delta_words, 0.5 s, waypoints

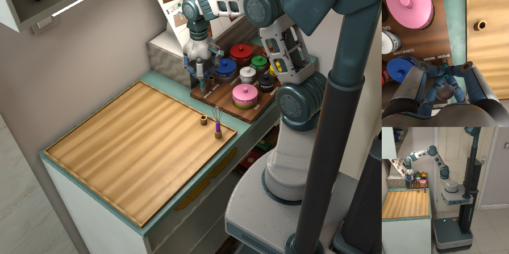R -31 915 1138, 0 100 0, -100 0 6, 7, tips 0 -13 154, 13 0 155, 0 13 154, -13 0 155. Base. Camera 1838, -5 72 70, 100 7 0

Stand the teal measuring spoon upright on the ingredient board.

R right 1 down 22 close 7t500519488i467500474m500468475r533500474 B500500500
